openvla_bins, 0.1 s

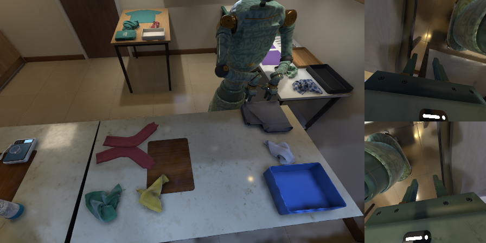R 537 -179 1345, 2 69 72, 10 72 -69, 39. L 698 -187 1349, 2 69 72, -9 -72 69, 40. Base. Camera 981, -1 -61 -79

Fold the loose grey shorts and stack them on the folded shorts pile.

128 130 126 128 128 128 91 129 131 126 128 128 128 92 128 128 128
